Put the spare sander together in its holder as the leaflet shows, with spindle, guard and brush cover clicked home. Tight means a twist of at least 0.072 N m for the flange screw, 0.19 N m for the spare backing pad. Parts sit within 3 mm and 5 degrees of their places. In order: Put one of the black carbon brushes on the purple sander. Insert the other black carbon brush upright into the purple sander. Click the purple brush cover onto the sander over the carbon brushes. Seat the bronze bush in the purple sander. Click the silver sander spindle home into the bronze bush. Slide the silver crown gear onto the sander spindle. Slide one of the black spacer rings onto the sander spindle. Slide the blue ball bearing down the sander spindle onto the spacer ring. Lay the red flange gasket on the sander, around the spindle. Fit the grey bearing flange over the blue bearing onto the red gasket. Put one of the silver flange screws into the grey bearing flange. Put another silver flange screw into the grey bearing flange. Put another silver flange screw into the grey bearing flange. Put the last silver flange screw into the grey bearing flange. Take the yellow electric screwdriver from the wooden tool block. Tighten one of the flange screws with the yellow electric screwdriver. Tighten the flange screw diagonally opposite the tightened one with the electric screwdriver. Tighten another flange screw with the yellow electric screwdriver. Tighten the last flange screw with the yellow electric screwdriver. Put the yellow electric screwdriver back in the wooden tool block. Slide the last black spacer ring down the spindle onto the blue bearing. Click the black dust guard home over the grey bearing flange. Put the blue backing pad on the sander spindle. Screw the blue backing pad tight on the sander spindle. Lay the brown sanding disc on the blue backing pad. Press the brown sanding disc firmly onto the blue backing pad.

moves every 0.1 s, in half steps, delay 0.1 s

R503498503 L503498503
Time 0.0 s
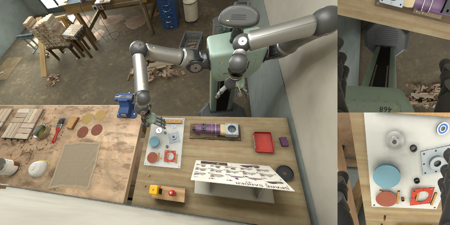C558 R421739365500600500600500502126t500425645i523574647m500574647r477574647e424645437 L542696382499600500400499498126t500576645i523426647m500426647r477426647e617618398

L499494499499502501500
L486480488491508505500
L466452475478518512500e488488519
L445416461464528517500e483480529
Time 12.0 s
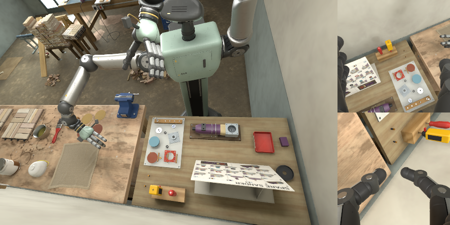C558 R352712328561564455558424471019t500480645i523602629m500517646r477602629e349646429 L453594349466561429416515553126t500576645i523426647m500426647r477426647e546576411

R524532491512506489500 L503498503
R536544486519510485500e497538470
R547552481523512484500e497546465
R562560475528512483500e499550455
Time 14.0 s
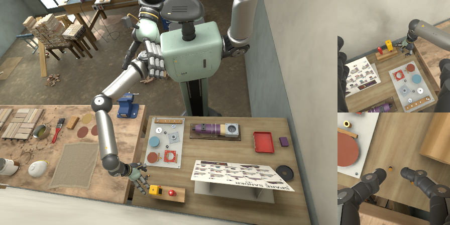C558 R410744289529596503530494405019t500480645i523602629m500517646r477602629e381652359 L453594349466561429416515553126t500576645i523426647m500426647r477426647e546575411

R479460454490504528500e549464474
R482462460491504522500e542468480
R486466470491502517500
R491476481494502511500
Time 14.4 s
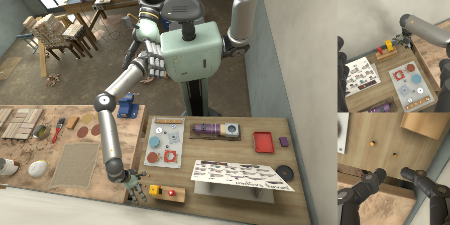C558 R404737278508600496528494404019t500480645i523602629m500517646r477602629e391643353 L454594349466561429416515553126t500576645i523426647m500426647r477426647e545575411

R496488493497500506500
hold
hold
hold
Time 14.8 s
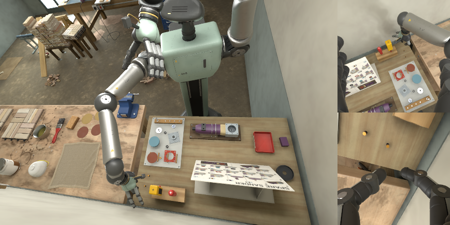C558 R403734275503600493528492404019t500480645i523602629m500517646r477602629e393642353 L453594349466561429416515553126t500576645i523426647m500426647r477426647e545575411

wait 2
R504520504
R504544504e505536490
R504568504500500503500e502550490
R501578504e506552489
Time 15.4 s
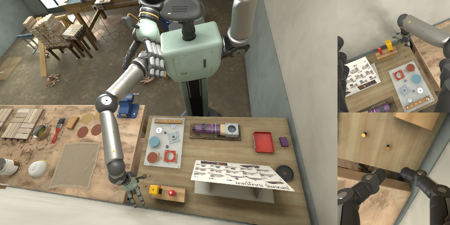C558 R403739275503600493528492404019t500480645i523602629m500517646r477602629e393645352 L454594350466561429416515553126t500576645i523426647m500426647r477426647e545575411

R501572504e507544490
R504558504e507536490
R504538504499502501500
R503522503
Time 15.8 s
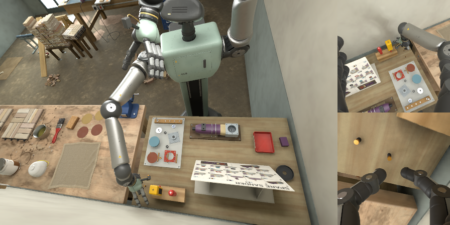C558 R403753275502600493528493404019t500480645i523602629m500517646r477602629e394654350 L453594349466561429416515553126t500576645i523426647m500426647r477426647e545575411

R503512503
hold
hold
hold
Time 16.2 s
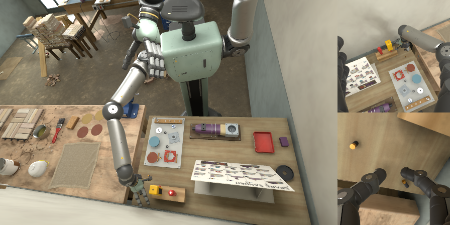C558 R403758275501600493527493404019t500480645i523602629m500517646r477602629e395656350 L453594349466561429416515553126t500576645i523426647m500426647r477426647e546575411

hold
hold
R506490521500512500500
R514486542500526500500
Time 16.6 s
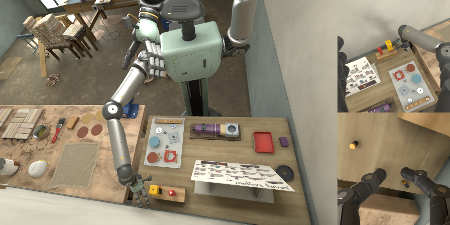C558 R403758276501600493526493404019t500480645i523602629m500517646r477602629e395656350 L453594349466561429416515553126t500576645i523426647m500426647r477426647e546575411

R518490557500538500500
R519496562500544500500
R516500553500538500500
R514502542500526500500
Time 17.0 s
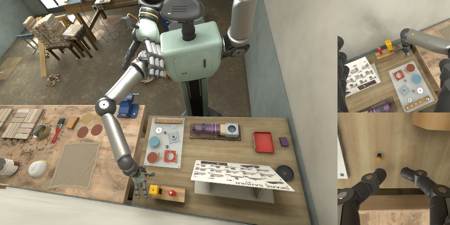C558 R406757286500600492502492400019t500480645i523602629m500517646r477602629e385655356 L453594350466561429416515553126t500576645i523426647m500426647r477426647e546575411

R509502524501514499500
hold
hold
hold
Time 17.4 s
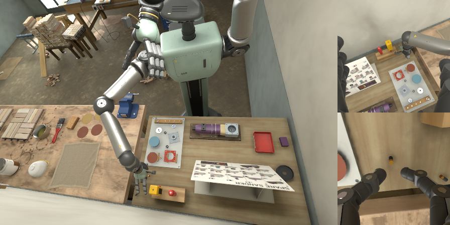C558 R408757291499600493489493401019t500480645i523602629m500517646r477602629e381656359 L453594349466561429416515553126t500576645i523426647m500426647r477426647e546575411

R501510504
R503524503499500501500e507508493
R501532501e512514492
R501530501e507514490
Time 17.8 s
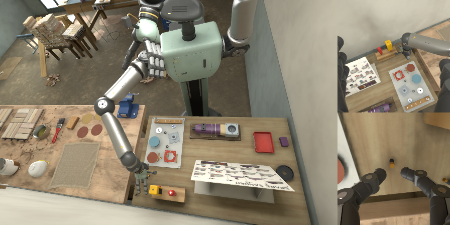C558 R408761291499600492489492401019t500480645i523602629m500517646r477602629e382657358 L453594350466561429416515553126t500576645i523426647m500426647r477426647e545575411

R501524501
R501516501
hold
hold
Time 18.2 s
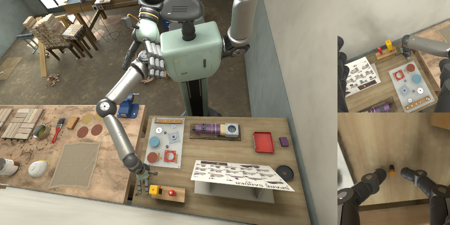C558 R408766291499600493489493401019t500480645i523602629m500517646r477602629e383659357 L453594349466561429416515553126t500576645i523426647m500426647r477426647e546575411

hold
R503498503
Rt500502500m500499500
Rt500505500m500496500
R501498501t500505500
Rt500505500m500496500
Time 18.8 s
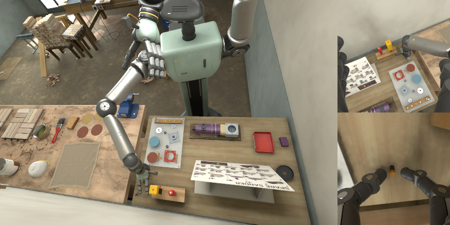C558 R408766291499600492489492401018t500481645i523602629m500517646r477602629e383659357 L453594349466561429416515553126t500576645i523426647m500426647r477426647e546575411

Rt500505500m500495500
Rt500505500
Rt500505500m500495500
Rt500503500m500498500
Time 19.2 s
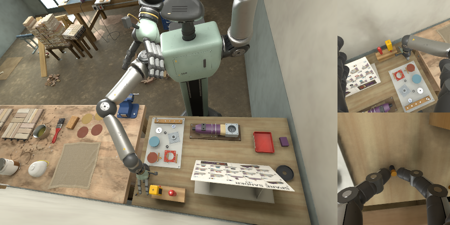C558 R408766291499600492489492401007t500487645i523602629m500512647r477602629e383659357 L453594349466561429416515553126t500576645i523426647m500426647r477426647e546575411

Rt500503499i500500501m500495498r500500501
Rt500505497i500498502m500490495r500498502
Rt500507496i500494505m500488494r500494505
Rt500508496i500494505m500488495r500494505
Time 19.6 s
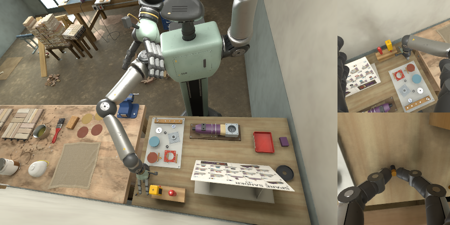C558 R408766291499600492489492401004t500489645i523603629m500510646r477603629e383659357 L453594349466561429416515553126t500576645i523426647m500426647r477426647e546575411

Rt500508497i500494505m500489496r500494505
Ri500494505r500494505
Ri500493505r500493505
R501494504500498500500i500493505r500493505
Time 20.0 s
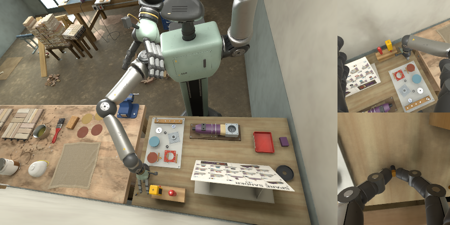C558 R408766291499600492489492401003t500489645i523596635m500510646r477596635e383659357 L453594349466561429416515553126t500576645i523426647m500426647r477426647e546575411

R503474506500490500500i500493504r500493504
R508454512500478500500i500493504r500493504
R520448528500456500500i500493504r500493504
R531454542500438500500i500493504r500493504
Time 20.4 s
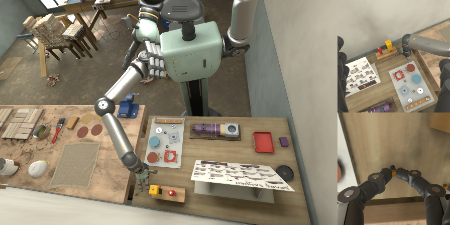C558 R408761292499600492497492400003t500489645i523587640m500510646r477587640e381657359 L453594349466561429416515553126t500576645i523426647m500426647r477426647e546575411

R536464548501428499500i500493503r500493503
R542472548501422499500e490472512
R542478545500420500500
R539482543500424500500
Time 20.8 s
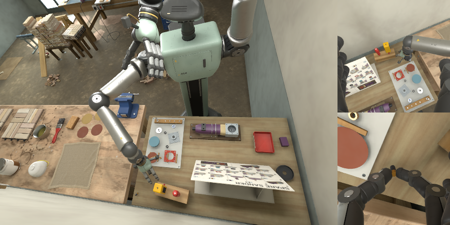C558 R415754302504600493547492412003t500489645i523578645m500510646r477579644e377650363 L453594350466561429416515553126t500576645i523426647m500426647r477426647e546575411

R538484541503422500500
R534486537503424500500e504482499
R534488537501424499500e512478495
R534488534500424500500e513480493
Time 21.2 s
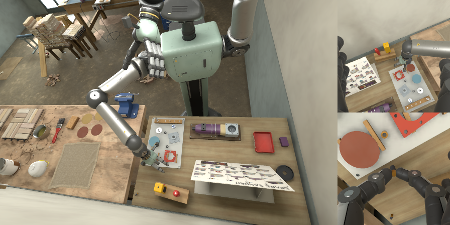C558 R423751310507600496588493453003t500489645i523578644m500510646r477578644e376646364 L454594349466561429416515553126t500576645i523426647m500426647r477426647e546575411

R536488532500422500500e507500493
R536490532501424499500e505510493
R534492531501424499500e510500490
R533490530500424500500e520486487
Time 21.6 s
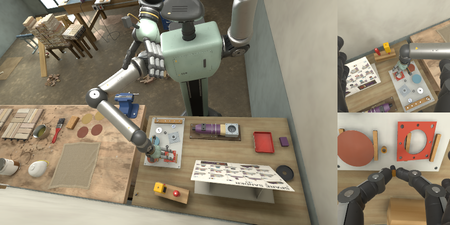C558 R431749317508600501599492509003t500489645i523578644m500510646r477578644e377645364 L454594349466561428416515553126t500576645i523426647m500426647r477426647e546575411

R536490530500422500500e522482485
R536490530500422500500e528482483
R534492528501424501500
R536492527500422500500
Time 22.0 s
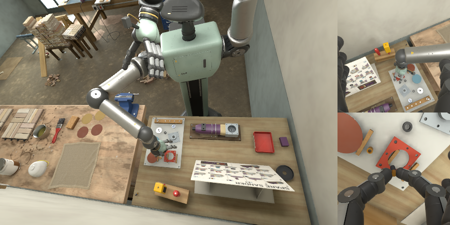C558 R437747323507600504582492557003t500489645i523578644m500510646r477578644e381641361 L453594349466561429416515553126t500576645i523426647m500426647r477426647e545575411

R537492528501422499500
R533492527501426499500
R536494527500424500500e537478482
R536494527500424500500e540476482
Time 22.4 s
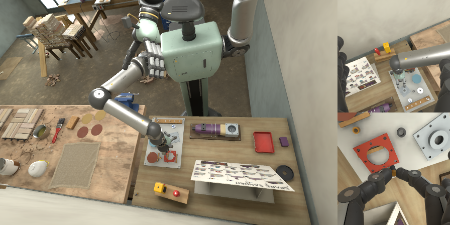C558 R445746329503600508530492595003t500489645i523578644m500510646r477578644e388638357 L453594349466561429416515553126t500576645i523426647m500426647r477426647e545575411

R537492525500422500500e539478483
R537492525500424500500e542482483
R537494525500422500500e544482483
R537494525500422500500
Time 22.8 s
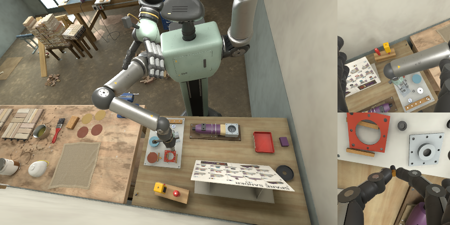C558 R451745334498600508480492598003t500489645i523578644m500510646r477578644e396633354 L454594349466561429416515553126t500576645i523426647m500426647r477426647e545575411

R537494525500422500500
R540494526500422500500
R540494526501424499500
R540494526501424499500e547480492
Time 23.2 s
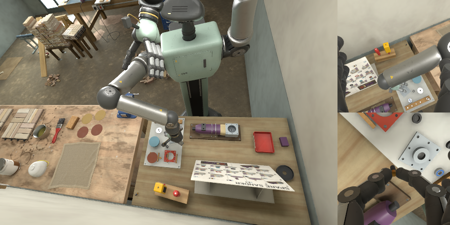C558 R460744340494600505424492565003t500489645i523578644m500510646r477578644e406630351 L453594349466561429416515553126t500576645i523426647m500426647r477426647e545575411

R542494524500422500500
R542494524500424500500
R543494526500422500500
R544494524500422500500
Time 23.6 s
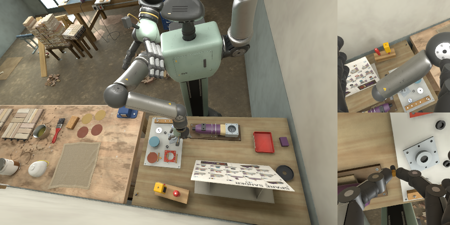C558 R469743345492600501401492512003t500489645i523578644m500510646r477578644e416626349 L454594349466561429416515553126t500576645i523426647m500426647r477426647e545575411

R544494524501424499500e548484499
R549494526501422499500
R551494526500422500500
R551496526500424500500
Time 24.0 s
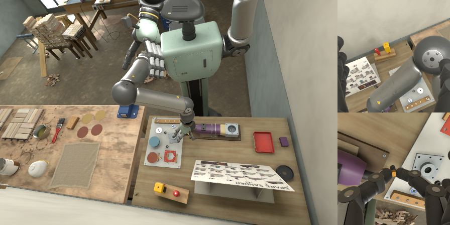C558 R478742350493600497411492455003t500489645i523578644m500510646r477578644e427622349 L454594349466561429416515553126t500576645i523426647m500426647r477426647e545575411

R556496525501424499500
R557496523500426497500e555490509
R559496522499430499500e555488509
R559496522500438500500
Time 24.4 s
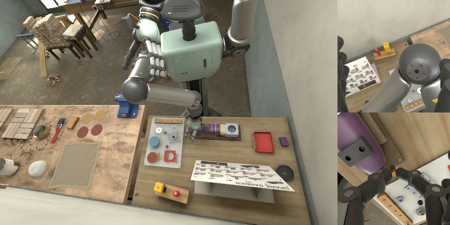C558 R489742354495600494445493417003t500489645i523578644m500510646r477578644e439620349 L454594349466561429416515553126t500576645i523426647m500426647r477426647e545575411

R552498517500450500500
R536502513500468500500
R520502506500484500500
R506500503
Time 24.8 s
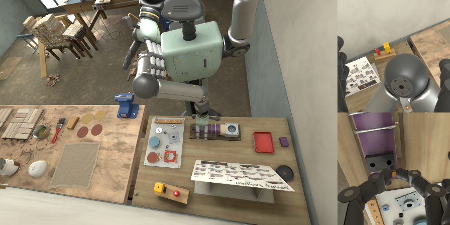C558 R501741358498600493486492401003t500489645i523578644m500510646r477578644e449619351 L454594350466561429416515553126t500576645i523426647m500426647r477426647e545575411

hold
hold
hold
R500498503
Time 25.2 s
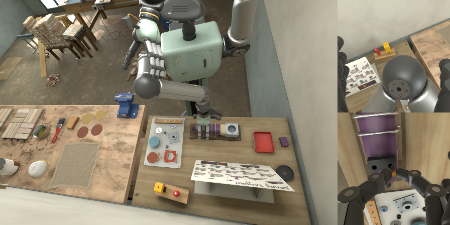C558 R502742358499600493488492401003t500489645i523578644m500510646r477578644e450619351 L454594349466561429416515553126t500576645i523426647m500426647r477426647e545575411

hold
R497498503500498500500
hold
hold
hold
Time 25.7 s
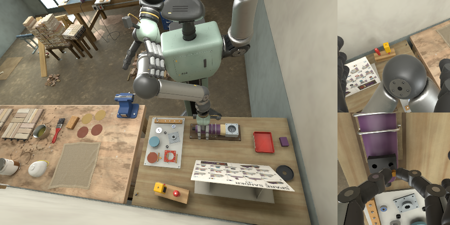C558 R501742359499600493489493401003t500489645i523578644m500510646r477578644e449619351 L454594349466561429416515553126t500576645i523426647m500426647r477426647e545575411

hold
R501500501
R501504504497500500500
R500506506496500501500
R500506506494500503500
R500506506
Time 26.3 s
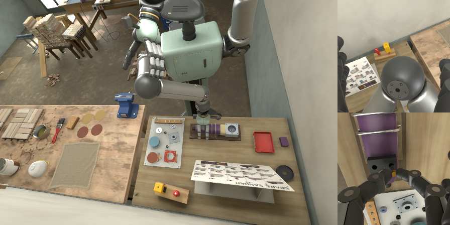C558 R501743359498600491489491401003t500489645i523578644m500510646r477578644e450619351 L454594349466561429416515553126t500576645i523426647m500426647r477426647e545575411

R501508504497500500500
R501506504
R500506503
R500504503
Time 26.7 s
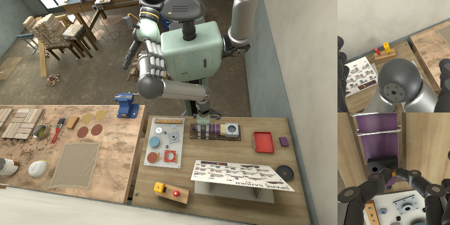C558 R502744359498599489489489401003t500489645i523578644m500510646r477578644e452620351 L454594349466561429416515553126t500576645i523426647m500426647r477426647e545575411

R500504503
R501504501
R501504501
R500504503
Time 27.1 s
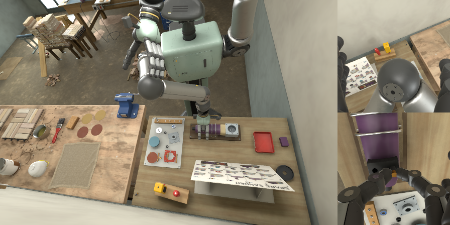C558 R502745359498599489489489401003t500489645i523578644m500510646r477578644e453621351 L454594350466561429416515553126t500576645i523426647m500426647r477426647e545575411

R501498501
R501498501
hold
hold
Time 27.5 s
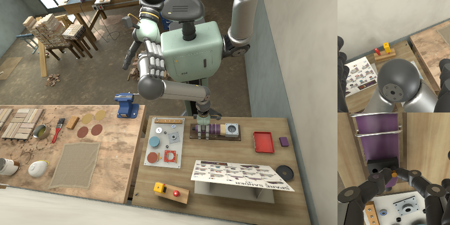C558 R502745359498599489489489401003t500490645i523578644m500510646r477578644e453621351 L454594349466561429416515553126t500576645i523426647m500426647r477426647e545575411

hold
hold
hold
R499496501
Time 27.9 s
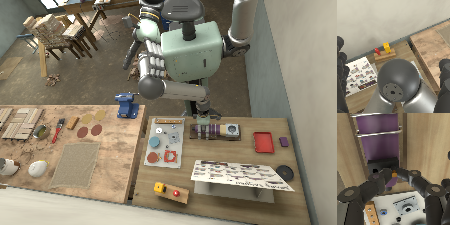C558 R502745359498599489489489401003t500490645i523578644m500510646r477578644e453621351 L454594349466561429416515553126t500576645i523426647m500426647r477426647e545575411

R500494503
R503492503500500503500
R504490502501500507500
R506490500
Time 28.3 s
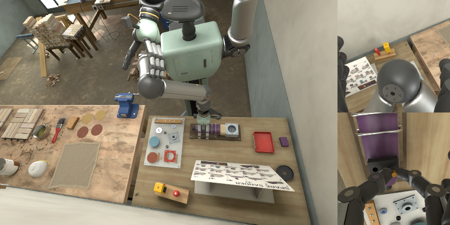C558 R502744359496599489489489401003t500490645i523578644m500510647r477578644e453621351 L454594349466561429416515553126t500576645i523426647m500426647r477426647e545575411

R503496500
hold
R499502501t500506498i500499501m500488495r500499501
R499502501
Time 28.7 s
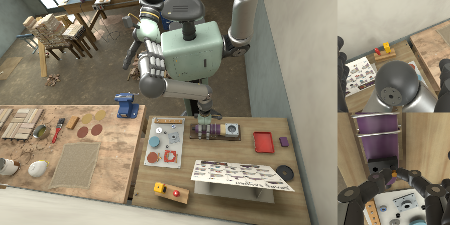C558 R502743359495599490489489401003t500489645i523578644m500510647r477578644e455620352 L454594349466561429416515553126t500576645i523426647m500426647r477426647e545575411

R500502503
hold
hold
R500500503
hold
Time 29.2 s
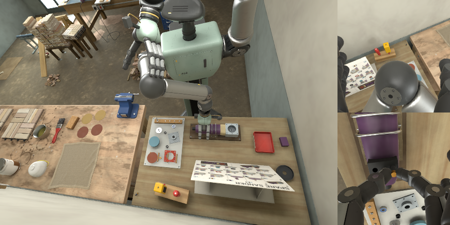C558 R502744359495599490489489401003t500489645i523577645m500510646r477577645e455620351 L454594349466561429416515553126t500576645i523426647m500426647r477426647e545575411

hold
R500500503
R501502501
R501504501
R500504503
hold
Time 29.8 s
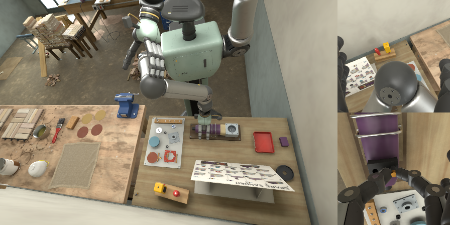C558 R502745359495599490489489401003t500489645i523577645m500510646r477577645e455621351 L454594349466561429416515553126t500576645i523426647m500426647r477426647e545575411

hold
hold
Rt500504498m500493497
Rt500501500m500499500
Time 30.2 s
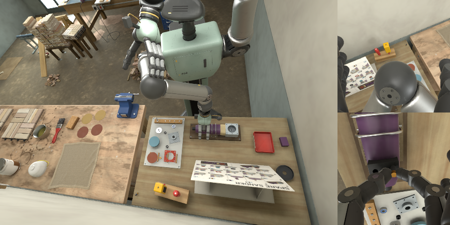C558 R502745359495599490489489401003t500489645i523577645m500510646r477577645e455621351 L454594349466561429416515553126t500576645i523426647m500426647r477426647e545575411

Rt500499500m500501500
hold
Rt500498500m500501500
hold
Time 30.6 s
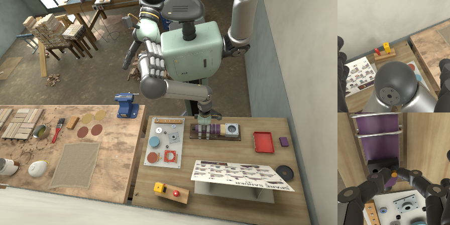C558 R502745359495599490489489401006t500488645i523577645m500512647r477577645e455621351 L454594349466561429416515553126t500576645i523426647m500426647r477426647e545575411

Rt500495500m500504500
Rt500493500i500512494m500507500r500512494
Ri500516491m500506500r500516491
Ri500519488r500519488
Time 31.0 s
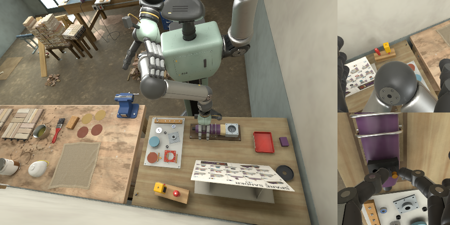C558 R502745359495599490489489401015t500483645i523583643m500516647r477583643e455621351 L454594349466561429416515553126t500576645i523426647m500426647r477426647e545575411

Ri500513491r500513491
Ri500510492r500511492
R497492500501502501500i500507495
R494478497
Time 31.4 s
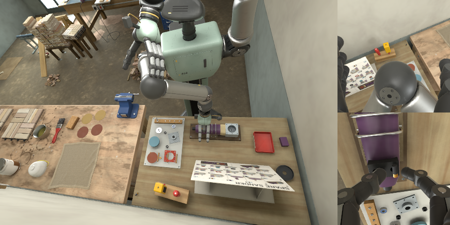C558 R502745359495599490489489401020t500480645i523599632m500518647r477600632e455621351 L454594349466561429416515553126t500576645i523426647m500426647r477426647e545575411

R481474488500508500500r500502498
R453482470499520499500i500501499
R428492452500532500500
R412500440500542500500
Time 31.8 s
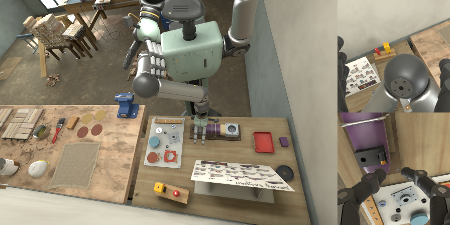C558 R495741354494599490479489403020t500480645i523602629m500518647r477602630e448618351 L454594350465561428416514553126t500576645i523426647m500426647r477426647e545575411

R405504436500552500500
R407504439499556499500
R410504439499560499500e404528496
R414506440500560500500e410538497
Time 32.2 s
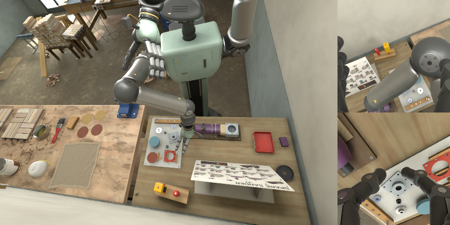C558 R475742340491599493443490418020t500480645i523603629m500518647r477603629e428620349 L454594349466561429416515553126t500576645i523426647m500426647r477426647e545575411

R416508442500562500500e409548499
R416508442497564500500e418546505
R417508443497566500500e423550508
R419508445497562500500e436544510
